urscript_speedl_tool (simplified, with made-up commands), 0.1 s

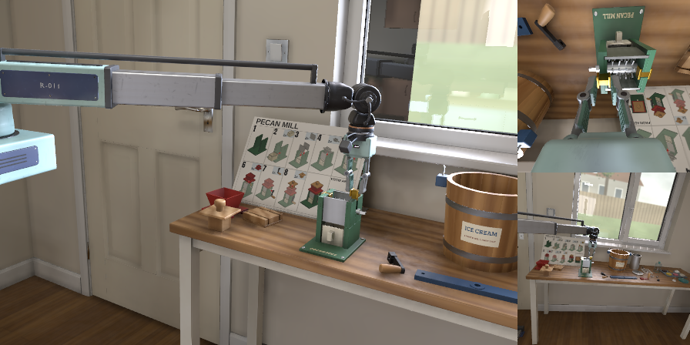R 264 372 1251, 0 100 0, -86 0 51, 22. Base. Camera 540, 1 26 96, 100 -3 0

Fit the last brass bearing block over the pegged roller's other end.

speedl(in_tool([0.000, 0.001, 0.019, 0.00, 0.00, 0.00]), a=5)
rq_move(223)
set_base([0.000, 0.000, 0.00])
